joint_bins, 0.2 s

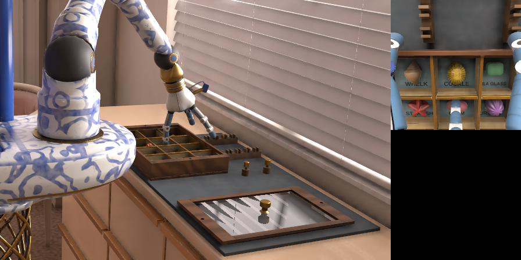R joints -63 51 -33 104 36 17 131, 514 284 70, 36 0 -93, -47 -86 -18, 142, tips 0 -82 146, 71 41 147, -71 41 147. Torso joints 539. Base. Camera -324 -1386 614, 44 86 -27, 90 -44 7

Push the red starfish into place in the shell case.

124 123 122 129 125 134 130 255 128 128 128 128 128 128 128 128 128 128 128 128 128
